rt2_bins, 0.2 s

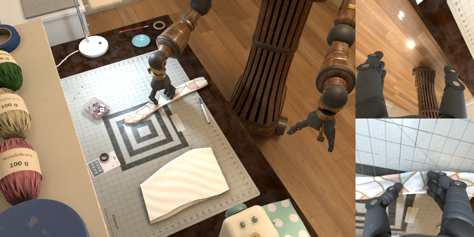R 586 -417 773, 1 5 -100, -87 49 1, 54, tips 0 -37 145, 23 35 147, 0 35 147, -23 35 147. L 699 237 953, 0 0 -100, 0 -100 0, 126, tips 0 76 145, 23 -74 147, 0 -74 147, -23 -74 147. Camera 1502 27 1994, -55 -22 -81, -36 93 -1

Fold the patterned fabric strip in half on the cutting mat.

0 128 128 126 128 128 128 146 128 128 128 128 128 128 128 128 128 128 128 128 128 128 128 128 128 128 0 128 128 128 128 128 128 128 128 128 128 128 128
